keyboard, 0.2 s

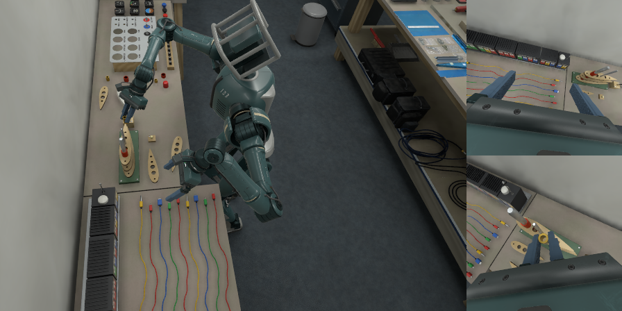R -343 1110 946, -38 79 -48, -78 0 62, 17. L -108 950 552, -66 74 -11, -17 0 99, 110. Base. Camera 1357, 9 81 58, 99 -11 0

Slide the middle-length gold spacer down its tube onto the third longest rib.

R> a7 r17 s26 q2 x8
